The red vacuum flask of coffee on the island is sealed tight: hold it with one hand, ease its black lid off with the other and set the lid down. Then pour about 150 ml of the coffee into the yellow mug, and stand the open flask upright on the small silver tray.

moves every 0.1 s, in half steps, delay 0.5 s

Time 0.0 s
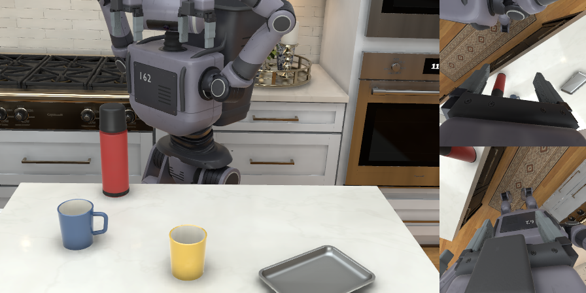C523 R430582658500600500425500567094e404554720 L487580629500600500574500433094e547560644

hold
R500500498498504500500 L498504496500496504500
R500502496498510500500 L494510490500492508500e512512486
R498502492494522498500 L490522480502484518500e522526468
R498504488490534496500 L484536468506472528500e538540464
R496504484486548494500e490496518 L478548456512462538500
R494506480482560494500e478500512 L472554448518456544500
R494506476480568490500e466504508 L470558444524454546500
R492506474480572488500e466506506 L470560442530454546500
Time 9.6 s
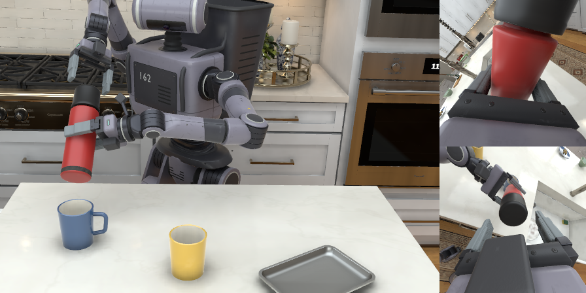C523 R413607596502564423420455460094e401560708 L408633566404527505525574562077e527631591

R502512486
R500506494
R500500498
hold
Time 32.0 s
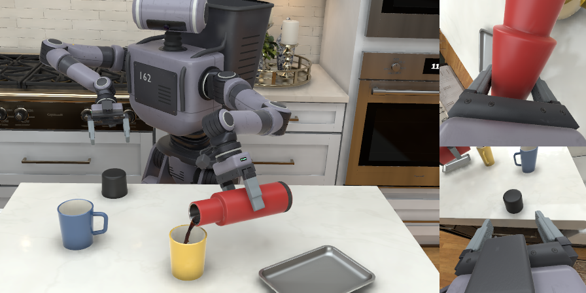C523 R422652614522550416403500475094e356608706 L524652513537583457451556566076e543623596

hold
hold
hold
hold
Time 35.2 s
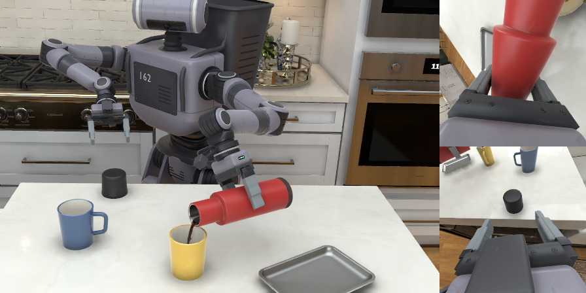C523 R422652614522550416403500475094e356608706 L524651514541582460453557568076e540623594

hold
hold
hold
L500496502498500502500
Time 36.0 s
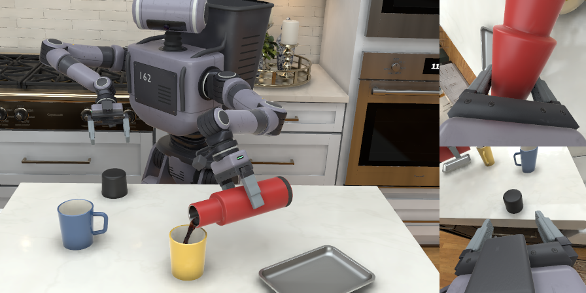C523 R422652614522550416403500475094e356608706 L524651514542582460454557568076e539623594

L492520498480500530500
L490518496480500530500
L490510496484500524500
L490502496488500520500
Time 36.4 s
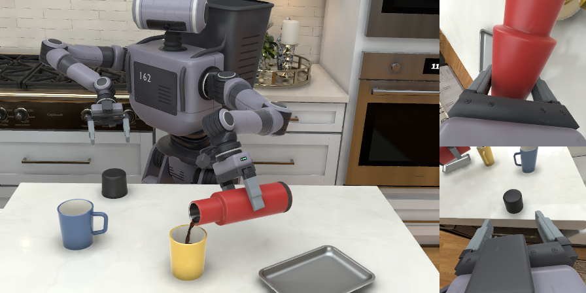C523 R422652614522550416403500475094e356608706 L523654513532583454448556564076e545624597

L492496498492500514500
L496492500494500508500
hold
hold
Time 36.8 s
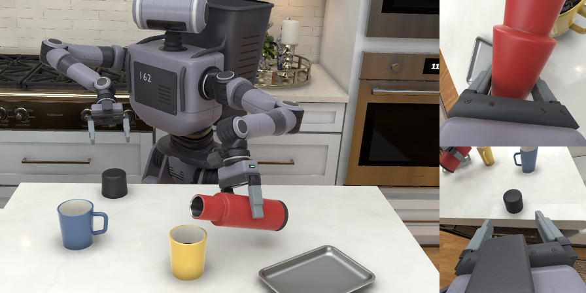C523 R422652614522550416403500475094e356608706 L521658512515580442436552556076e554624603

hold
hold
hold
hold
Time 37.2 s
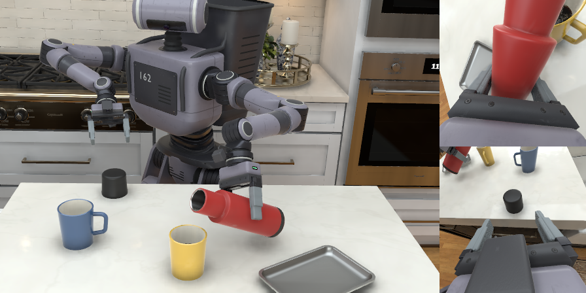C523 R422652614522550416403500475094e356608706 L520658511509578438432550554076e557624604

hold
hold
hold
hold
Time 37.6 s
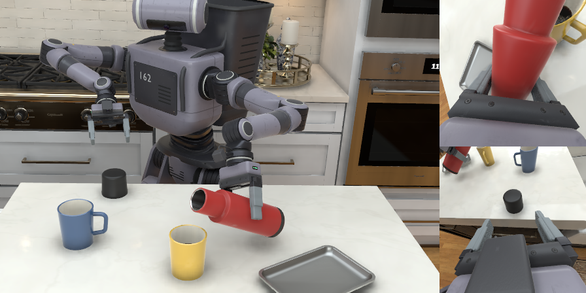C523 R422652614522550416403500475094e356608706 L520658511509578438432550554076e557624604

hold
hold
hold
hold
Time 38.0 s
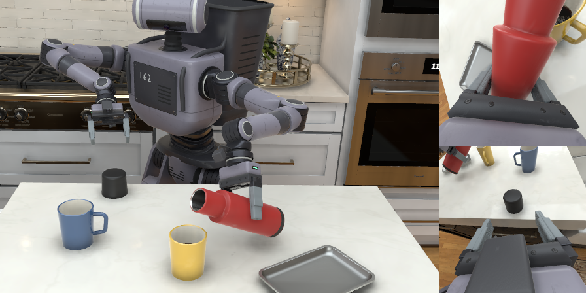C523 R422652614522550416403500475094e356608706 L520658511509578438432550554076e557624604

hold
hold
hold
hold
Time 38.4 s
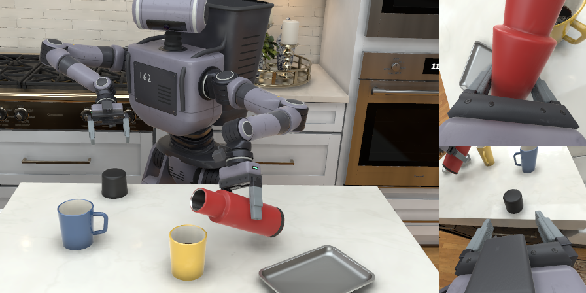C523 R422652614522550416403500475094e356608706 L520658511509578438432550554076e557624604

hold
hold
hold
hold
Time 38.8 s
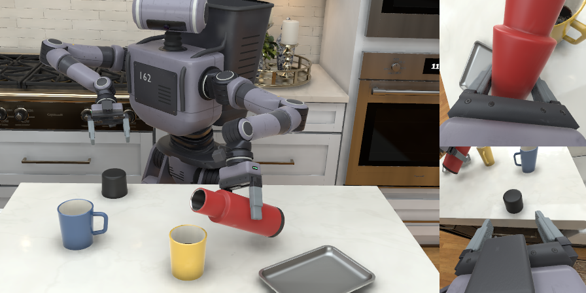C523 R422652614522550416403500475094e356608706 L520658511509578438432550554076e557624604

hold
hold
hold
hold
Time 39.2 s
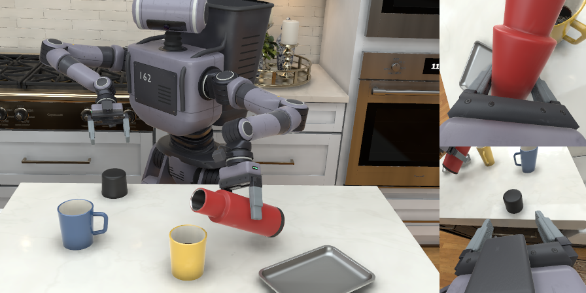C523 R422652614522550416403500475094e356608706 L520658511509578438432550554076e557624604

hold
hold
hold
hold
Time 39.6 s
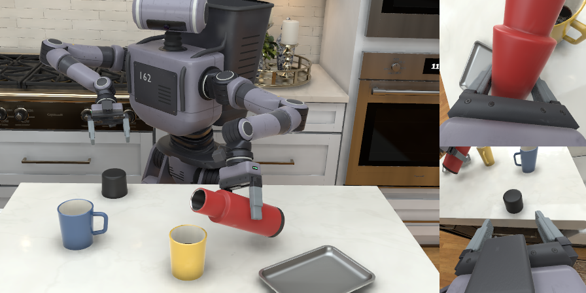C523 R422652614522550416403500475094e356608706 L520658511509578438432550554076e557624604

hold
hold
hold
Le496508500
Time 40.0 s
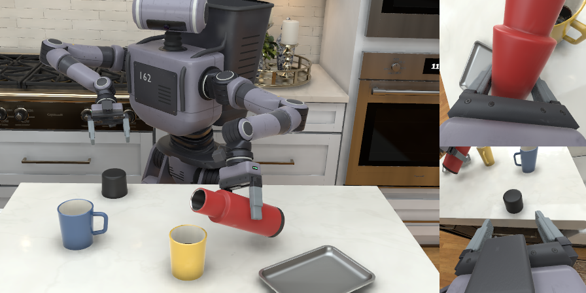C523 R422652614522550416403500475094e356608706 L520658511509578438432550554076e557624604

hold
Re498500500 L498496500e496514498
Le496516500
Le496518500
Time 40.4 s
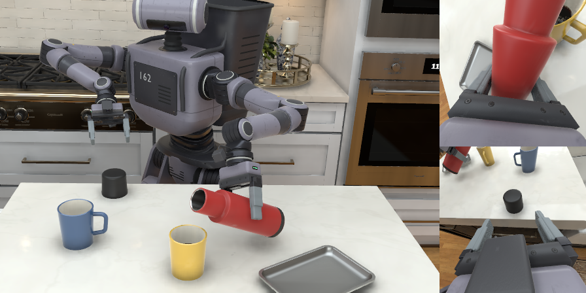C523 R422652614522550416403500475094e356608706 L520658511509578438432550554076e557624604

Le496520500
L500492502e494520498
Le494520498
L500494500498500498500e492524498
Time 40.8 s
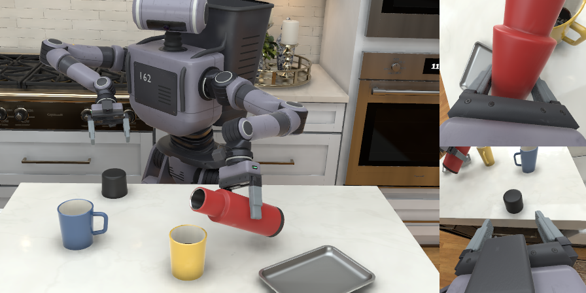C523 R422652614522549416403500475094e356608706 L520659511509579439432550554076e556626604

L500496500e490528498
Le486536498
L502494502e484538498
Le480540498
